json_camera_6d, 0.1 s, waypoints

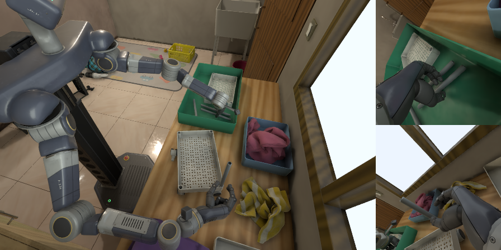R 125 221 616, 35 -60 72, 93 31 -19, 27, tips 15 26 125, 23 68 126, 7 68 125, -10 40 66, -22 40 59. L 187 -67 1060, -19 57 80, -52 63 -58, 23, tips 15 -27 124, 23 -66 125, 6 -64 124, -10 -41 60, -22 -40 54. Base. Camera 788, 1 -64 -76
{"right": {"position": [0.125, 0.221, 0.616], "rotation": [0.109, -0.739, -0.665, 0.932, 0.309, -0.190], "gripper": 0.027, "thumb": [0.015, 0.026, 0.125], "index": [0.023, 0.068, 0.126], "middle": [0.007, 0.068, 0.125], "ring": [-0.010, 0.040, 0.066], "little": [-0.022, 0.040, 0.059]}, "left": {"position": [0.187, -0.067, 1.060], "rotation": [0.835, 0.521, -0.174, -0.515, 0.632, -0.578], "gripper": 0.023, "thumb": [0.015, -0.027, 0.124], "index": [0.023, -0.066, 0.125], "middle": [0.006, -0.064, 0.124], "ring": [-0.010, -0.041, 0.060], "little": [-0.022, -0.040, 0.054]}, "base": [0.000, 0.000, 0.000]}

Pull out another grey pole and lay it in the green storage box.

{"right": {"position": [0.125, 0.219, 0.618], "rotation": [0.105, -0.744, -0.660, 0.934, 0.302, -0.192], "gripper": 0.028, "thumb": [0.015, 0.026, 0.125], "index": [0.024, 0.068, 0.126], "middle": [0.007, 0.068, 0.125], "ring": [-0.010, 0.040, 0.066], "little": [-0.021, 0.040, 0.059]}, "left": {"position": [0.186, -0.066, 1.063], "rotation": [0.836, 0.521, -0.174, -0.514, 0.629, -0.584], "gripper": 0.025, "thumb": [0.014, -0.028, 0.125], "index": [0.023, -0.068, 0.126], "middle": [0.007, -0.071, 0.126], "ring": [-0.010, -0.041, 0.064], "little": [-0.021, -0.040, 0.056]}, "base": [0.000, 0.001, 0.000]}
